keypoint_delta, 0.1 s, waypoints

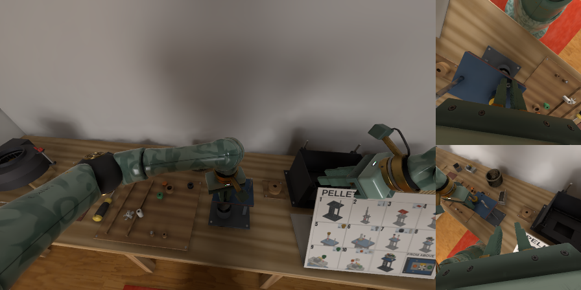R 283 349 261, -40 76 51, 79 0 62, 27. L 22 504 294, 0 100 0, -97 0 -24, 10. Base. Camera 698, 0 67 74, 100 0 0

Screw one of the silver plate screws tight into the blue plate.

R499500501501500501501500501 L500505502511501520484501479 B500500500
